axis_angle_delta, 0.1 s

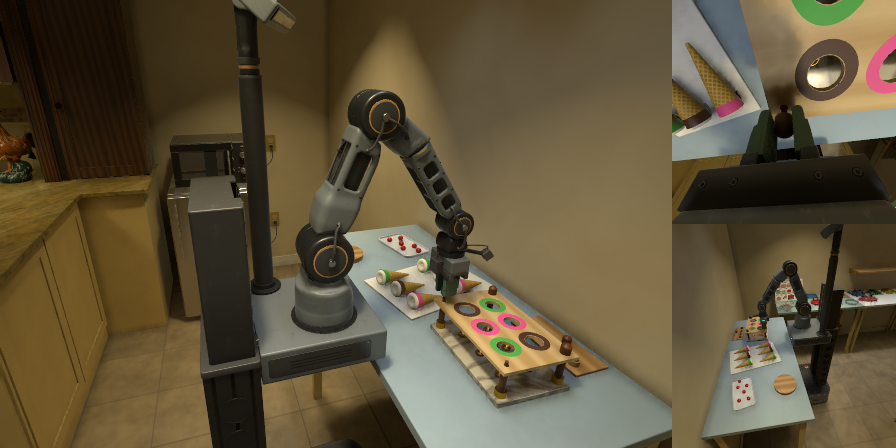R 391 -6 993, 1 0 -100, 1 -100 0, 21. Base. Camera -158 -756 1522, 29 88 -37, 95 -31 1

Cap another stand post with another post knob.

position: -0.2 0.0 -0.4; rotation: 0.40 0.87 -0.29 0.1; gripper: 0.0
base: 0.0 0.0 0.0
